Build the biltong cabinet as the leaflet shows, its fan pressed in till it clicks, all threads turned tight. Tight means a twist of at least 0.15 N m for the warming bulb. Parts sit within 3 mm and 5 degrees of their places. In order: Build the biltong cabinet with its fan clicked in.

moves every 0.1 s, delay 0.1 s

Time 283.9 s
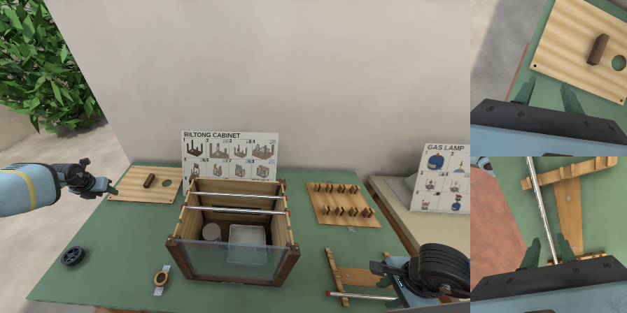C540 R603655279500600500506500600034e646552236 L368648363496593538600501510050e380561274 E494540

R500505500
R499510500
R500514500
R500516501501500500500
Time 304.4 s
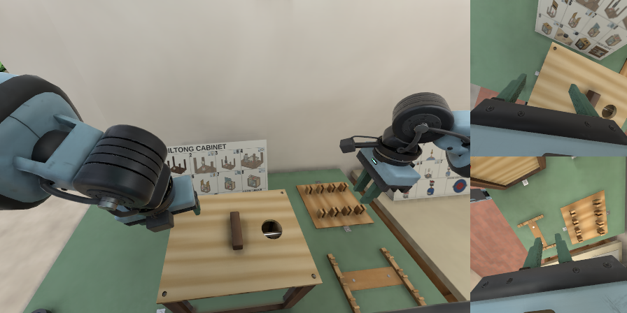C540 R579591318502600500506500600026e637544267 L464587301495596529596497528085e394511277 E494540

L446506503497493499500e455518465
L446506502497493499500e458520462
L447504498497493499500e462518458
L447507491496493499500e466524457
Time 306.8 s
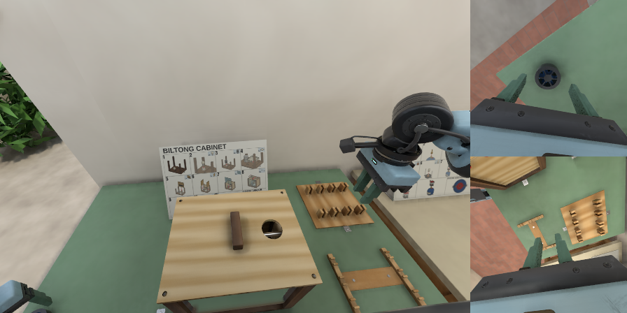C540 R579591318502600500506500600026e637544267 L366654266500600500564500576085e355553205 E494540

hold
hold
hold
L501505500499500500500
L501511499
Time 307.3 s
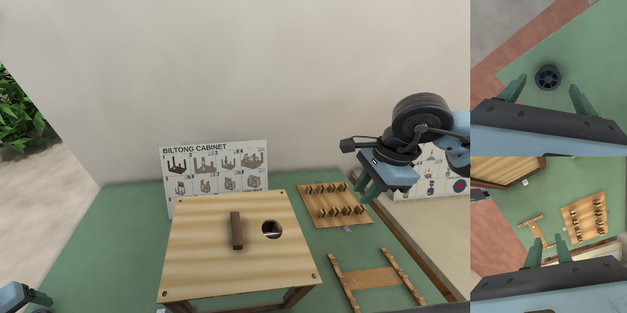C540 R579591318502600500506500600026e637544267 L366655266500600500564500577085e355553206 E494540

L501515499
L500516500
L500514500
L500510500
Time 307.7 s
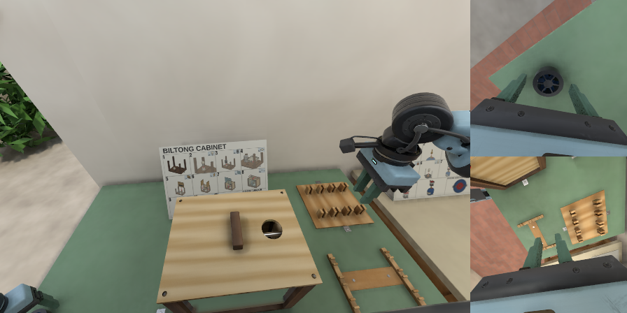C540 R579591318502600500506500600026e637544267 L366661266500600499564501577085e355553211 E494540

L500505500
hold
hold
L500500500500499500460
L500501500500499500460
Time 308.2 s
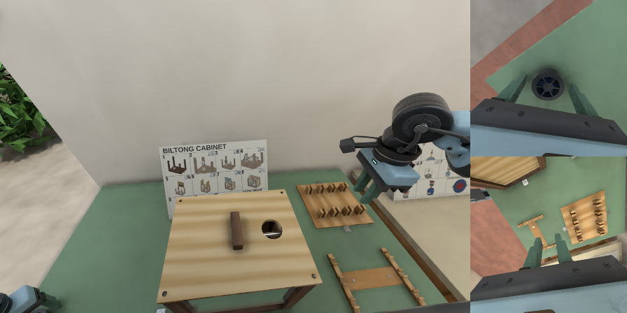C540 R579591318502600500506500600026e637544267 L366663266500600499564501577085e354554213 E494540

L500501500500500500460
L500500500500501500460
L500500500500500500460
L500500500500500500490
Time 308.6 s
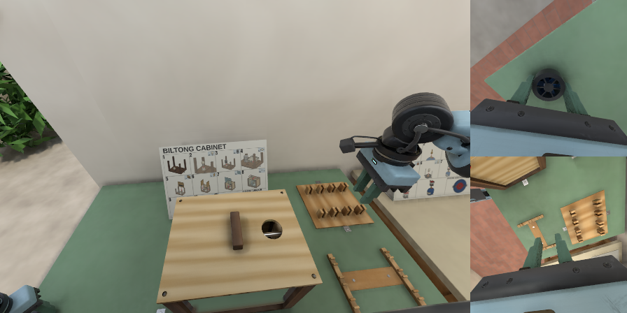C540 R579591318502600500506500600026e637544267 L366663266500600499564501577056e354554213 E494540

L500500500500500500490
L500500500500500500490
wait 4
L501490500
L503478500
L511466504
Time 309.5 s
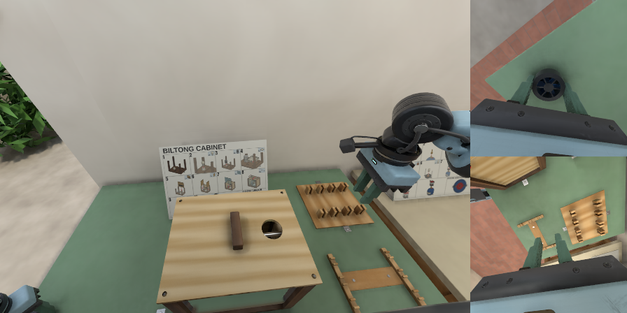C540 R579591318502600500506500600026e637544267 L366662266500600499564501577056e355553212 E494540

L521459507
L530458510
L534460511
L536461512
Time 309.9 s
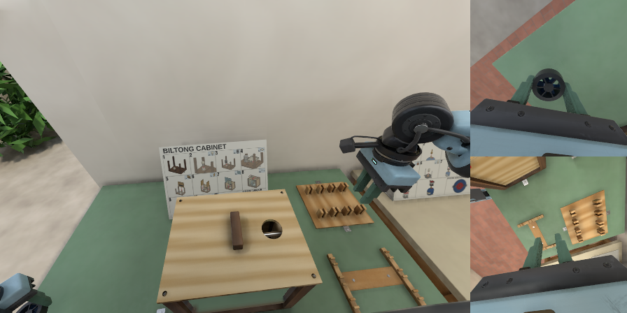C540 R579591318502600500506500600026e637544267 L374645269500600500564500577056e355552205 E494540

L536461512
L536461512
L537461512
L536462512
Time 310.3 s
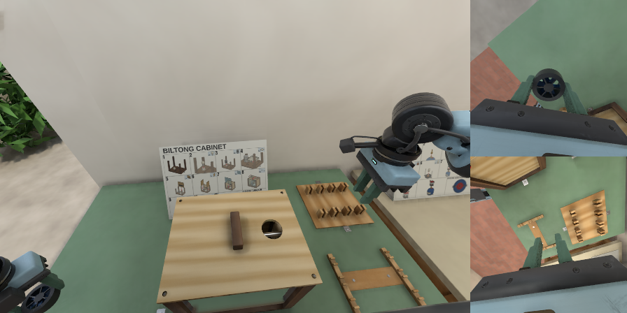C540 R579591318502600500506500600026e637544267 L390628274499600500564500577056e355551209 E494540

L536461512
L536461512
L536462512499501500500
L536462512
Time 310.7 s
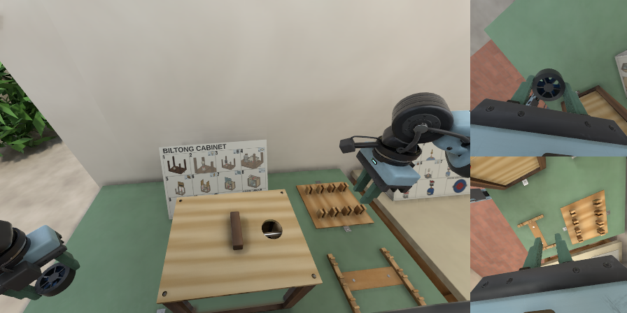C540 R579591318502600500506500600026e637544267 L406611280499600500564500577056e355548222 E494540

L536461513e509479542
L536461513
L536462513
L540468513
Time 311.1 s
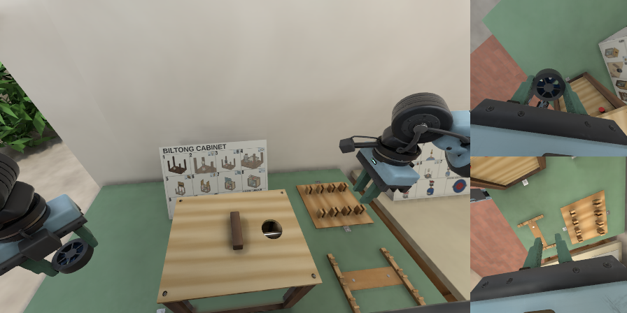C540 R579591318502600500506500600026e637544267 L421594285499600500564501577056e359540241 E494540

L544475515e525476545
L548486514e530480546
L551495513e535484546
L554500510e540487545
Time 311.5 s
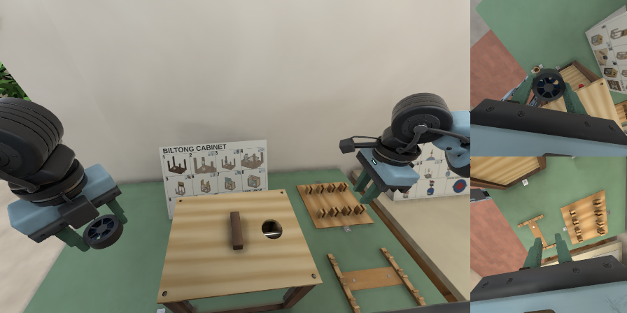C540 R579591318502600500506500600026e637544267 L440583291499600499564501577056e370530261 E494540

L554500507e543489541
L555500506e545490537
L554500506e548491533
L554501505e549492529
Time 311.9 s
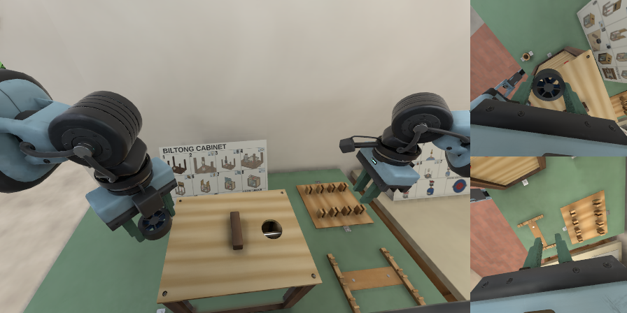C540 R579591318502600500506500600026e637543267 L464583295499600499564501577056e389525279 E494540

L554500506e551488523
L554499506e551490519
L554500505e551494516
L554500506
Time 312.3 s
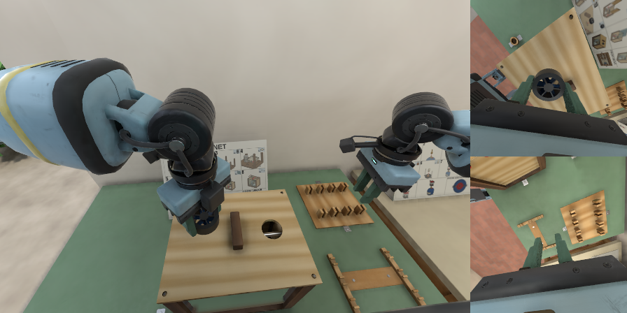C540 R579591318502600500506500600026e637543267 L487583297499600499564501577056e411520290 E494540

L554499506
L554500506
L551503505
L535515504
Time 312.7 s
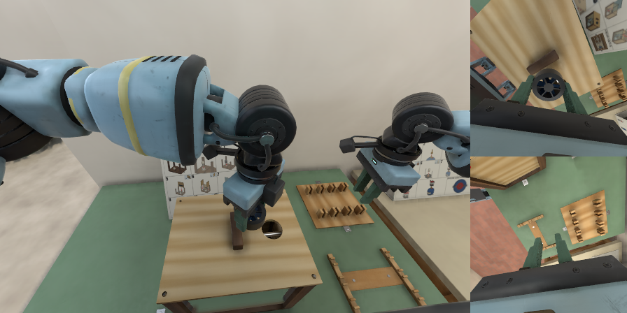C540 R579591318502600500506500600026e637544267 L511583299499600499564501577056e435520294 E494540

L518527503
L506527502
L501519501
L499509500
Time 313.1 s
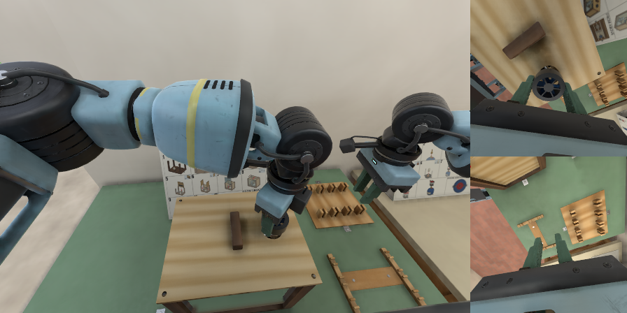C540 R579591318502600500506500600026e637544267 L522592300500600499564501577056e445525296 E494540

hold
L500500500
hold
hold
L500502501
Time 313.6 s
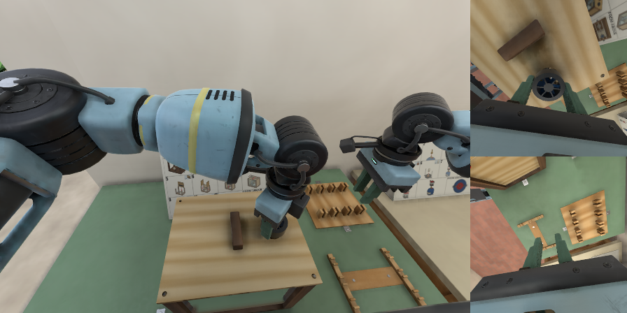C540 R579591318502600500506500600026e637544267 L522594300500600500564500577056e445527296 E494540

L500503501
L500504501
L500504501
L500504500
